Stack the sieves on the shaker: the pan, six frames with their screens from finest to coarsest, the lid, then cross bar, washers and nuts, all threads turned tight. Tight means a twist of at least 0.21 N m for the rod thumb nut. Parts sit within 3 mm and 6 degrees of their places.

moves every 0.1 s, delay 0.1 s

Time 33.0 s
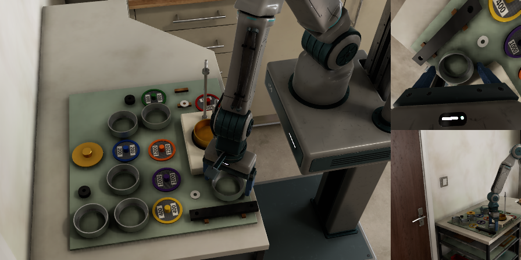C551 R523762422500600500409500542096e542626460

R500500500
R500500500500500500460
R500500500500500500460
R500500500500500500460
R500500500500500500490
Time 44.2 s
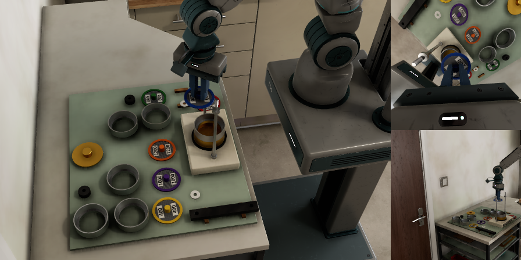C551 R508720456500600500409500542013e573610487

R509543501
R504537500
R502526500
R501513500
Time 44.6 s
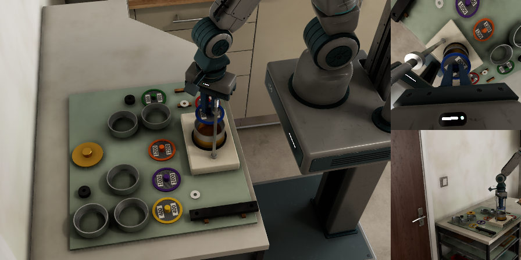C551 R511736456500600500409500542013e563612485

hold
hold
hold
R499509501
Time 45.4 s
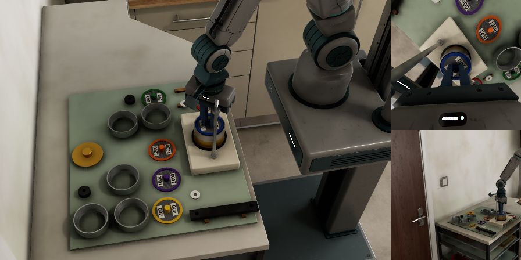C551 R511745457500600500409500542013e556615483

R500509500
R500505500
hold
hold
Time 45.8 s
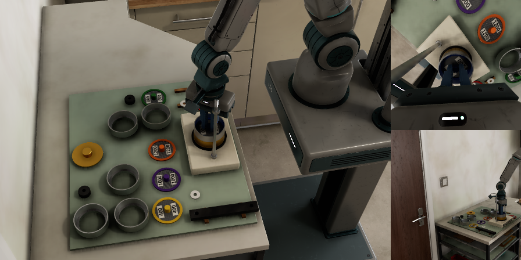C551 R512748457500600500409500542013e554616482

hold
R500500500500500500516
hold
hold
hold
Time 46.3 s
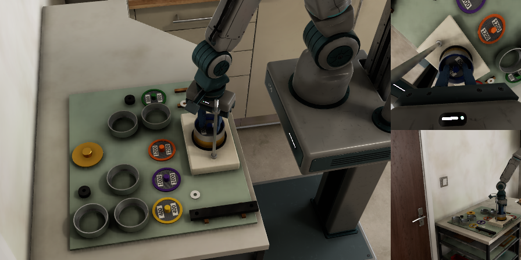C551 R512748457500600500409500542029e554616482

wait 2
R500489500
R499476500
R499461501
R498454501
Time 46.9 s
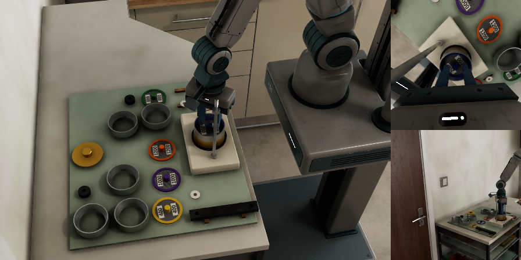C551 R511743457500600500409500542029e558614484

R490455502
R481465504500500500540
R467484507500500499540
R458502510500500499540
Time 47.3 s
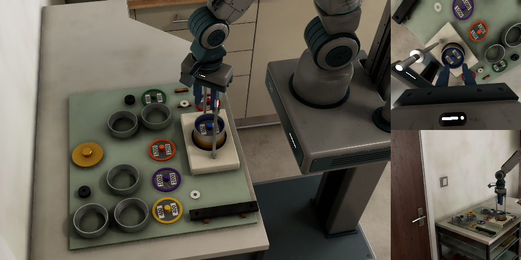C551 R506724458499600500409500542050e567611487

R454518513500500500531
R456527517
R462534522
R468538526
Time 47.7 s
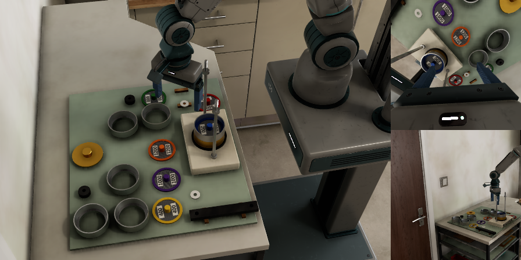C551 R490731462500600500409500542096e553616487

R474539529
R480538529
R485531524
R490522517
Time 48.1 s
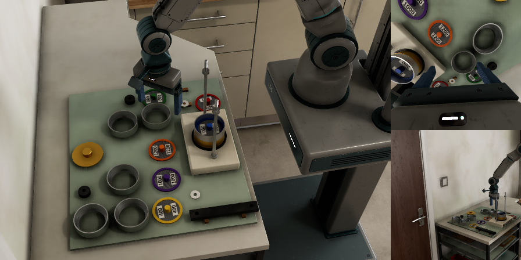C551 R478747474500600500409500542096e536624489

R495511508
R499503503
hold
hold
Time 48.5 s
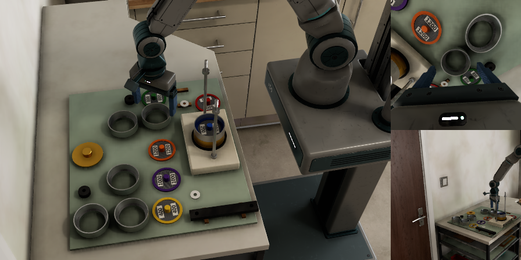C551 R475753478500600500409500542096e531627491

R500511500
R500521500
R500525500
R500519500
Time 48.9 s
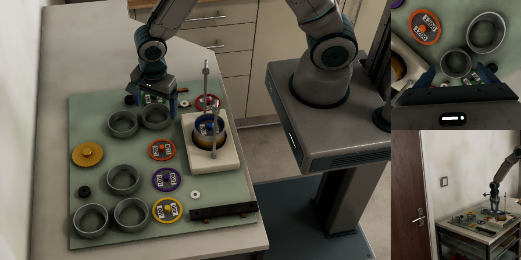C551 R475757478500600500409500542096e529629490

R500511500
hold
R500500500
R500499500500500500460
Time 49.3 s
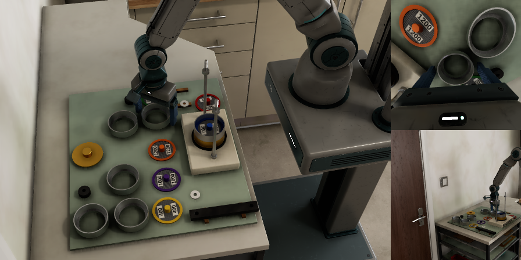C551 R475762478500600500409500542096e525632490

R500500500500500500460
R500500500500500500460
hold
hold
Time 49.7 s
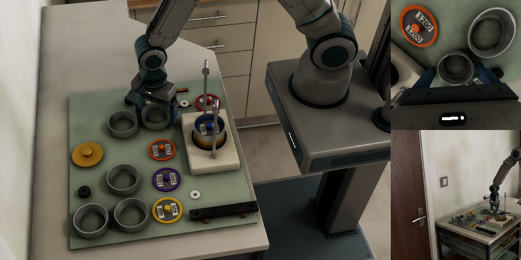C551 R475762478500600500409500542079e525632490

R500500500500500500460
R500500500500500500490
R500500500500500500490
R500500500500500500490
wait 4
R500489500
R501477499
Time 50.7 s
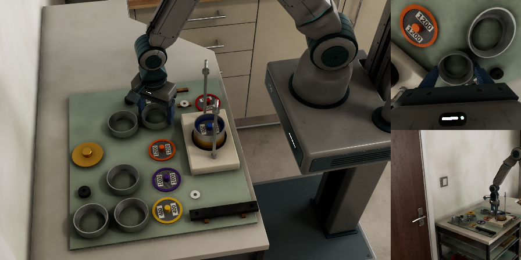C551 R475761478500600500409500542079e526631490

R505463495
R509456490
R515455481
R520459473
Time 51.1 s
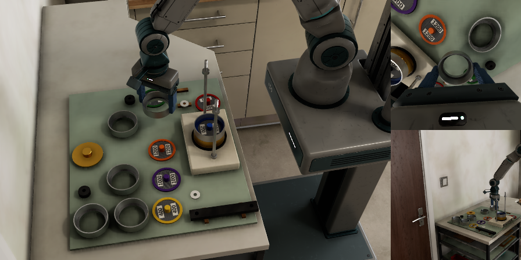C551 R478746475499600500409499542079e535624490

R525464467
R528468465
R532470467
R535470472
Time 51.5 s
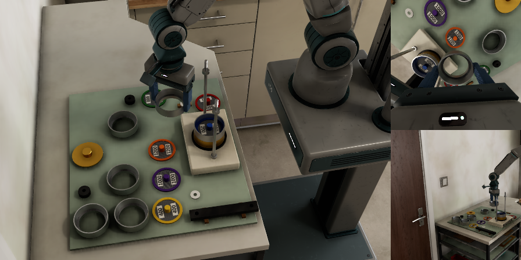C551 R490730460499600500409499542079e554615486

R538472482
R539475493
R535489500
R528506503
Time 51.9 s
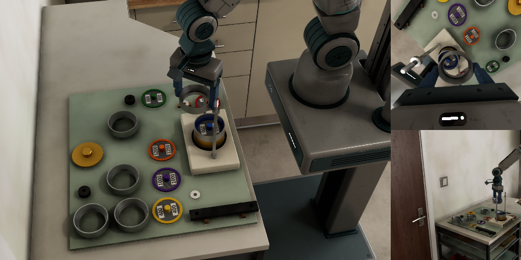C551 R506720456499600500409499542079e572611487

R517525503
R509536502
R504536501
R501527500
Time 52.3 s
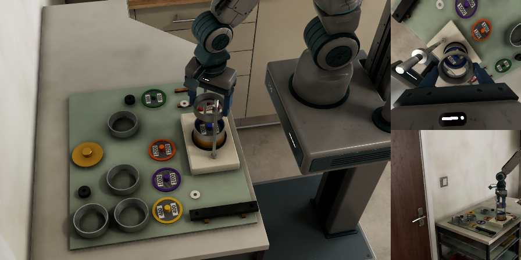C551 R511733457500600500409500542079e567612486

R500514500
hold
hold
hold
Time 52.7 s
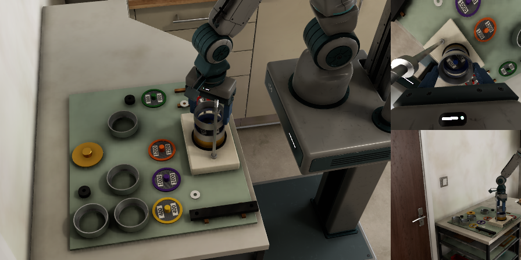C551 R511737457500600500409500542079e563612485

R500508500
R500516500
R500517500
R500511500
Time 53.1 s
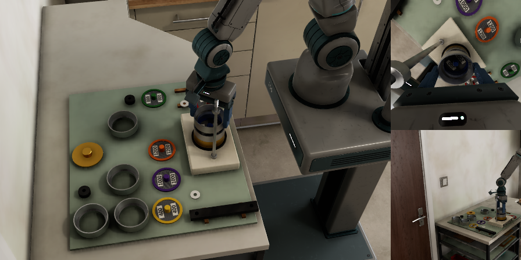C551 R512741457500600500409500542079e561613485

hold
R500501500
hold
hold
R500500500500500500519
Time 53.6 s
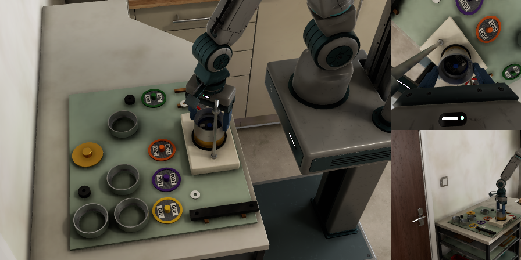C551 R512743457500600500409500542079e558614484

hold
hold
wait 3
R500488500
R500475500
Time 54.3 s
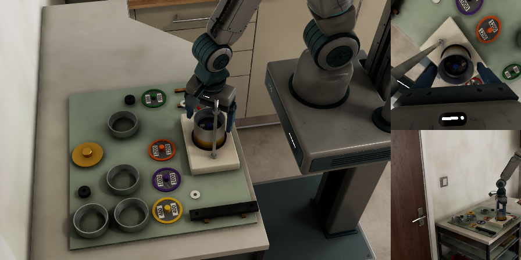C551 R512743457500600500409500542098e559614484

R500460500
R497452500
R488450498
R477455496
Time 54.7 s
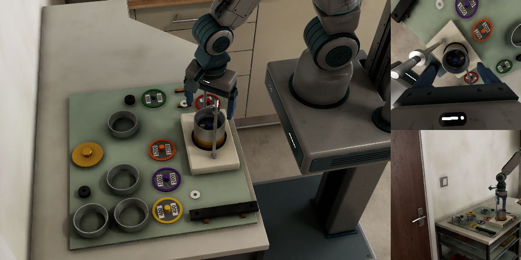C551 R511728457499600500409500542098e570611487

R462470494
R452487490500500499460
R452505482500500499460
R459517472500500500460
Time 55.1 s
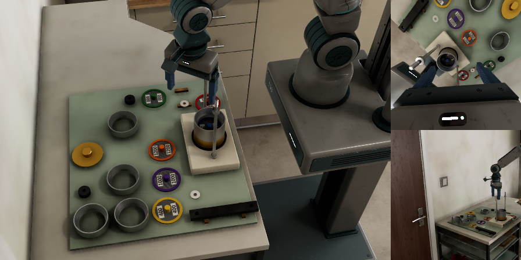C551 R497715454500600500409500542080e566612486

R474526463500500501474
R487532457
R496536454
R500537454
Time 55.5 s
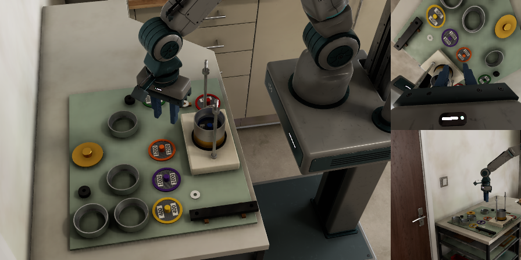C551 R485724439500600500409500542032e548618480

R501537454
R501537455
R501536456
R502533459
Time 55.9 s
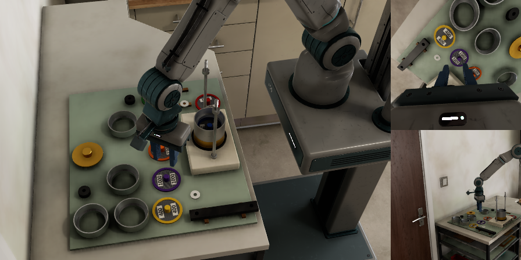C551 R486742418500600500409500542032e535630464

R502526467
R501518476
R500509488
R500503496
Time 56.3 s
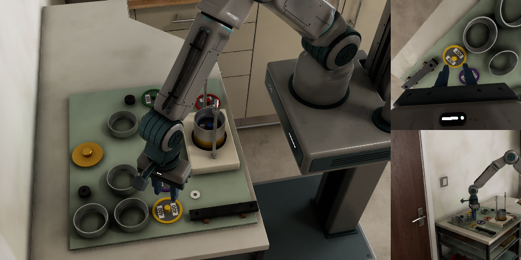C551 R487751406500600500409500542032e531636457

hold
hold
hold
R500513500
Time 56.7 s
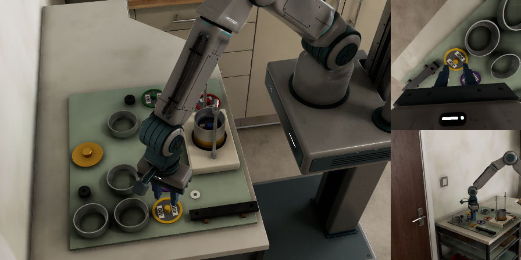C551 R487752405500600500409500542032e531636456

R500525501
R500529501
R500523500
R500513500
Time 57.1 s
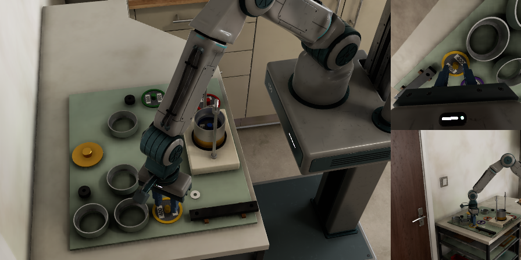C551 R487761405500600500409500542032e528640453

hold
R500500500
R500499500500500500468
hold
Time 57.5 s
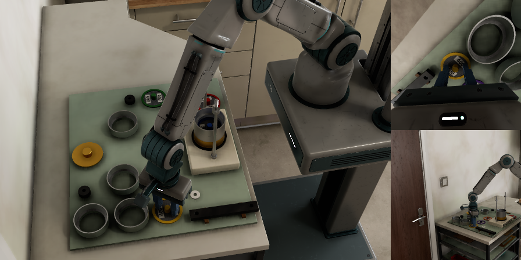C551 R487764405500600500409500542014e527642452

R500500500
hold
hold
hold
R500489500
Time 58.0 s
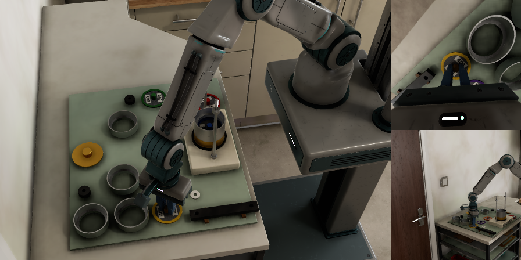C551 R487764405500600500409500542013e527642452

R501478502
R503467513
R504463524
R505462534
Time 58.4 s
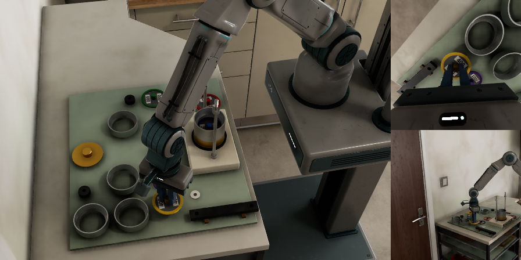C551 R487754408499600500409500542013e530637456

R507464540
R508466543
R508468543
R508468543
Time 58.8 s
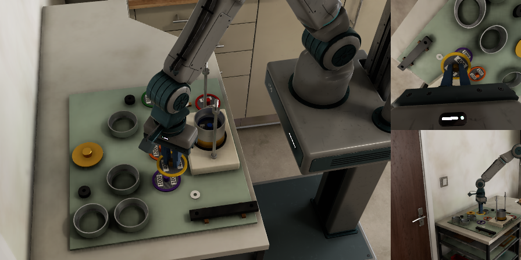C551 R490739425500600499409500542013e539625469

R508468544
R510468544
R512470542
R518473538
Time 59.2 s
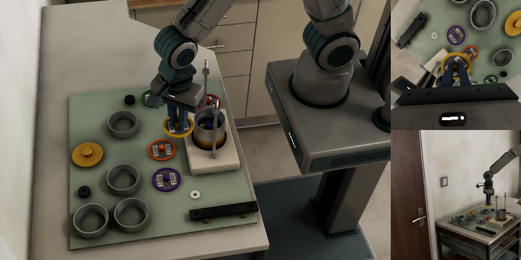C551 R493725443500600499409500542013e552616481

R526478533
R533490524
R535503514
R528520506
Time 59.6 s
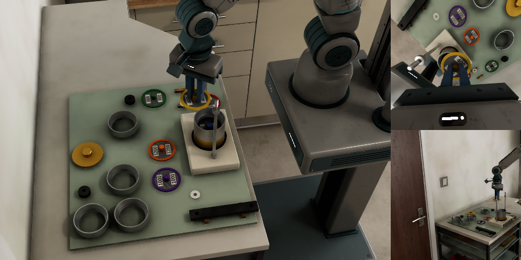C551 R505719456499600499409500542013e569611487

R519531503
R510533501
R504526500
R501514500
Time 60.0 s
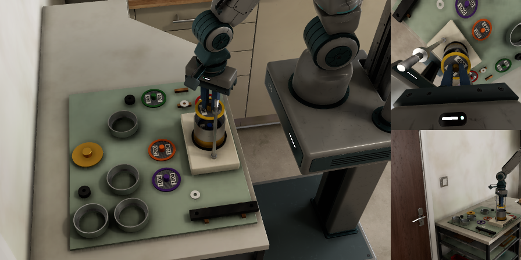C551 R512730457500600500409500542013e570611487

hold
hold
hold
R500509500
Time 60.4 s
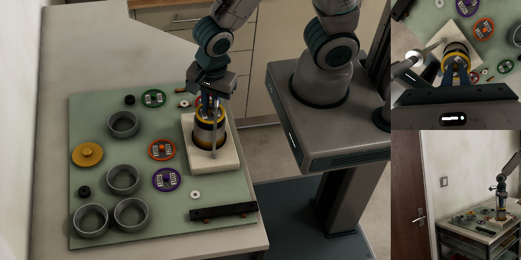C551 R512732457500600500409500542013e567612486

R500517500
R499520500
R499518500
R500514500
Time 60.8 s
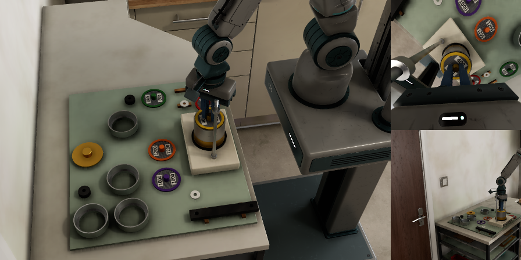C551 R512739457500600500409500542013e562613485

R500509500
R500504500
hold
hold
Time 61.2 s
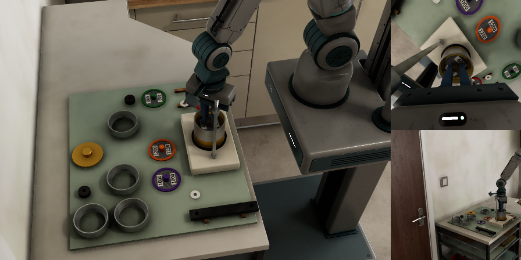C551 R512742457500600500409500542013e558614484

R500500500500500500516
hold
hold
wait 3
R500490500
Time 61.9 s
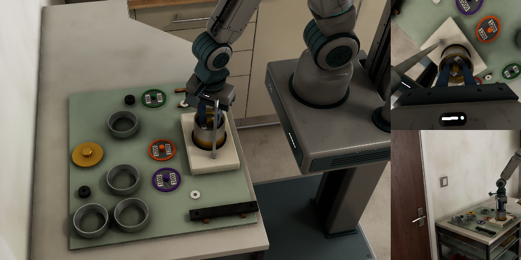C551 R512742457500600500409500542029e558614484

R499480501
R492474502
R483477504
R469489507
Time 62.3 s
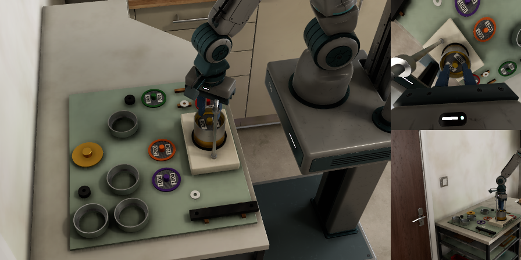C551 R510736457500600500409500542029e564612486

R459502511
R453513512
R451518512
R451520512
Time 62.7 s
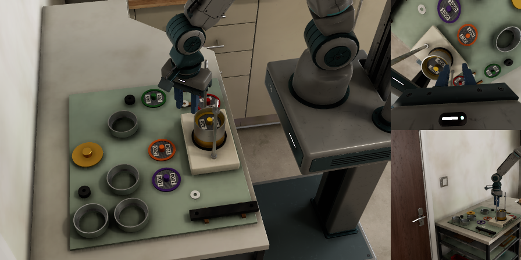C551 R495735461500600500409500542029e554615486

R451521512
R451521513
R452521513500500501540e460526507
R454520512500500501540
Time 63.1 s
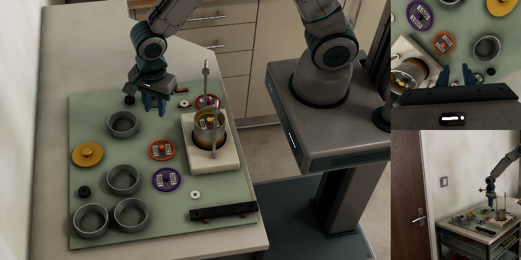C551 R472745466501600500409501542029e531627487

R456518511500500501540
R465514508500500501526
R476511506
R488505503
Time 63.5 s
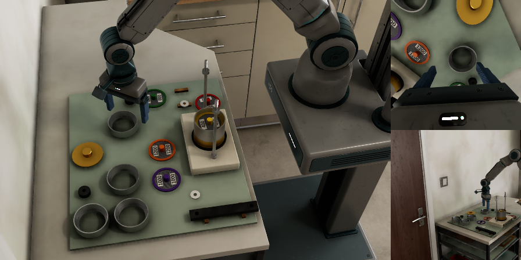C551 R456751470500600500409500542095e521635489

R496501501
R499499499500500500500
R500500500
hold
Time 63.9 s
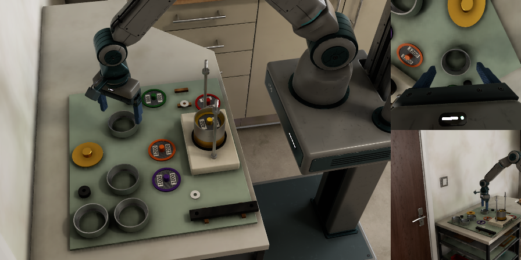C551 R453752470500600500409500542095e519638489

R501502500
R500510500
R500520500
R500524500
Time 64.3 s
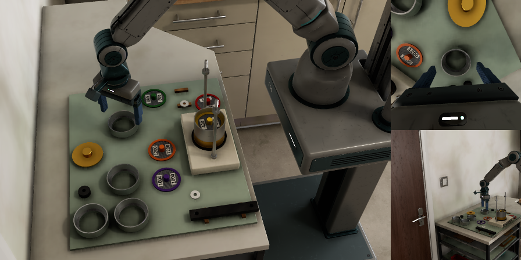C551 R453755471500600500409500542095e517640489

R500520500
R500511500
hold
hold
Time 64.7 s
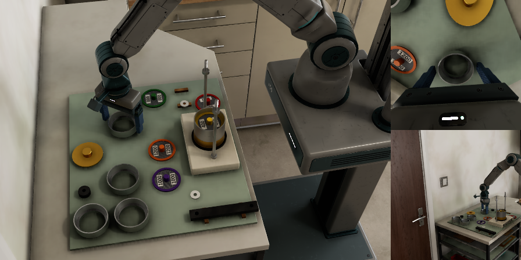C551 R453762470500600500409500542095e514642488

R501500500500500500460
R500500500500500500460
R500500500500500500460
R500500500500500500490
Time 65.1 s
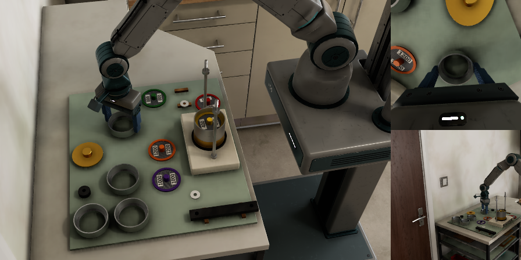C551 R453762470500600500409500542079e514642488

R500500500500500500490
R500500500500500500490
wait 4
R500490500
R502479500
R512469497
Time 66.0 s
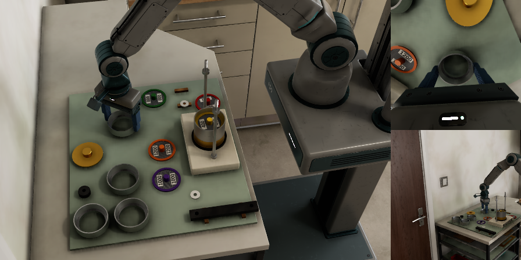C551 R453760470500600500409500542079e515642488

R523465493
R533465489
R539468487
R542471487
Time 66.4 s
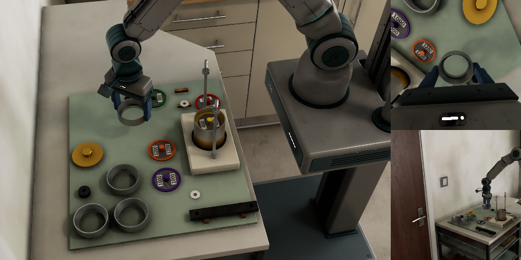C551 R466744467500600500409500542079e530628488

R542472486
R544473486
R545474487
R546475489
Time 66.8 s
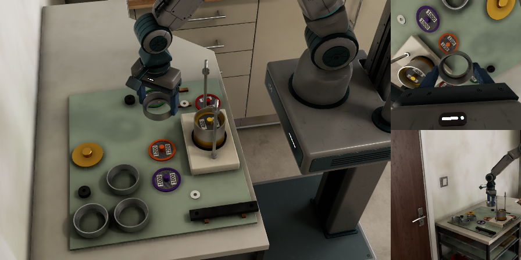C551 R484733461500600500409500542079e548618487

R546477490
R546480491
R545485492
R538497494
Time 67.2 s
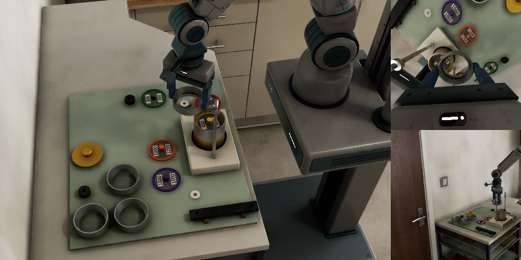C551 R503724458500600500409500542079e567612487

R529508496
R516517497
R507519498
R501513500
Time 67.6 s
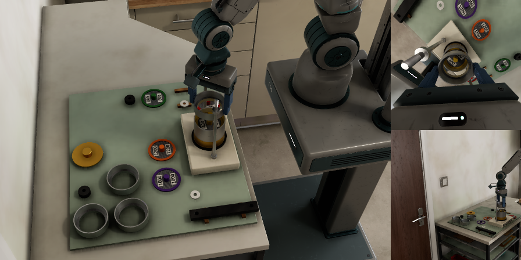C551 R512730457500600500409500542079e569611487

hold
hold
hold
R500508500
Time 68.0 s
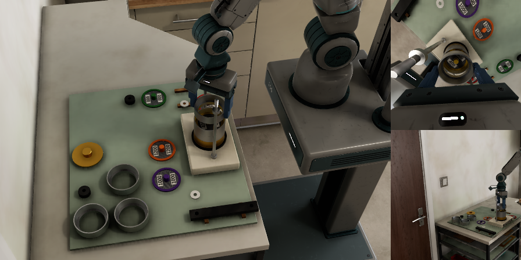C551 R512731457500600500409500542079e568611487

R500516500
R500517500
R500511499
R501505500
